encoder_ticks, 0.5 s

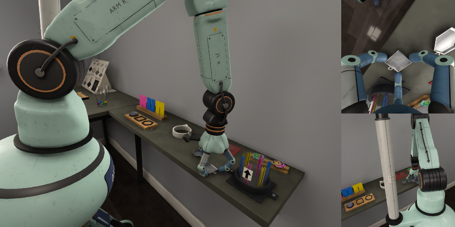R joints 4 39 119 2 13 -36, 391 -27 4, 1 0 -100, 86 51 0, 52, tips 0 -34 135, 29 17 135, -29 17 135. Torso joints 272. Base. Camera 98 -463 410, 29 88 -36, 95 -31 1
2089,2496,3408,2067,2193,1642,52,0,-34,135,29,17,135,-29,17,135,272,0,0,2048

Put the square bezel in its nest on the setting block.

2089,2496,3408,2067,2193,1641,46,0,-31,133,26,15,133,-25,14,132,273,0,0,2048
